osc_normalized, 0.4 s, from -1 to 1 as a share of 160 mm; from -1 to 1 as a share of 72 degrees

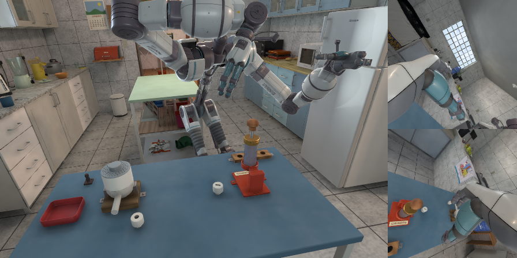R 597 -287 1188, -23 -18 -96, 59 -80 1, 100, tips 21 -2 153, 34 118 155, 9 118 155. L 737 105 1262, 1 -99 17, -100 -2 -8, 119, tips 21 14 152, 30 -130 154, 6 -130 154. Camera 1193 -757 1388, -80 42 -44, 49 87 -5

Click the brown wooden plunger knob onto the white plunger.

[-0.004, -0.002, 0.001, -0.001, 0.003, 0.000, -0.69, 0.000, 0.000, 0.000, 0.000, 0.000, 0.000, 0.000, 0.000, 0.000, 0.000, 0.000, 0.000, 0.000, 0.000, 0.000, -1.00, 0.000, 0.000, 0.000, 0.000, 0.000, 0.000, 0.000, 0.000, 0.000]
